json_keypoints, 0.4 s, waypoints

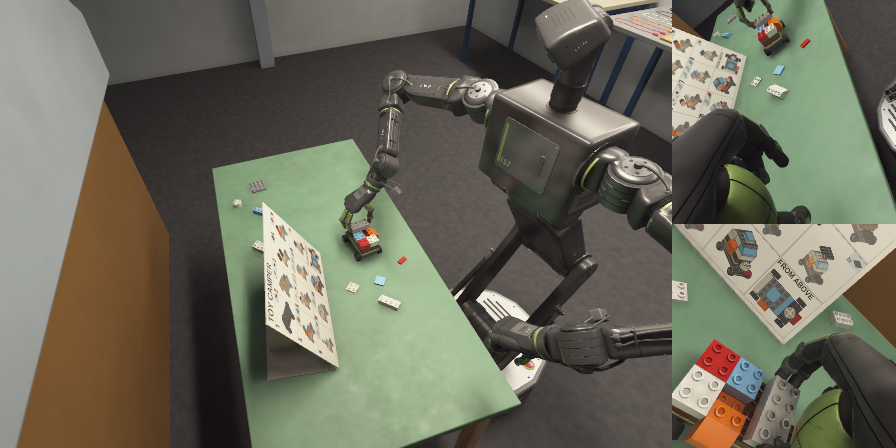R 398 -310 832, 0 0 -100, 100 -6 0, 57, tips 15 8 124, 23 81 125, 7 81 125, -10 43 56, -22 42 51. L 369 302 941, 0 -1 -100, -12 99 -1, 25, tips 16 -19 124, 15 -74 125, 6 -44 74, -10 -40 66, -22 -39 59. Base. Camera 869 539 1773, -30 -65 -69, -89 46 -5
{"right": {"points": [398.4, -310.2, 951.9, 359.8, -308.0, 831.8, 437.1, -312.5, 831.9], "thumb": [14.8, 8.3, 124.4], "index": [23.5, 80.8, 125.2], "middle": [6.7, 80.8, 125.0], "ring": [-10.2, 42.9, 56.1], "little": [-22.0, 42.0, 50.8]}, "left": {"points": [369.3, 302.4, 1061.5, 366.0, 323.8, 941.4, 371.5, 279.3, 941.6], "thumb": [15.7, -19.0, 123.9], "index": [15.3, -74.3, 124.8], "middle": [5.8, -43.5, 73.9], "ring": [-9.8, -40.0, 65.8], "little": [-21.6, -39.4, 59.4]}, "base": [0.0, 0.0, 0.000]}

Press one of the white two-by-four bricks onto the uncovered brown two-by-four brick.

{"right": {"points": [401.5, -303.5, 942.6, 369.0, -302.0, 822.9, 431.8, -305.5, 822.3], "thumb": [18.8, 43.3, 117.4], "index": [22.6, 62.5, 122.4], "middle": [5.5, 62.3, 120.0], "ring": [-10.4, 43.2, 56.1], "little": [-21.5, 41.6, 51.1]}, "left": {"points": [370.0, 302.7, 1061.1, 366.6, 323.9, 941.0, 372.1, 279.7, 941.3], "thumb": [15.6, -18.9, 123.9], "index": [15.3, -73.5, 124.8], "middle": [5.7, -43.9, 73.6], "ring": [-9.9, -39.9, 65.8], "little": [-21.4, -39.5, 59.4]}, "base": [0.0, -0.2, 0.000]}
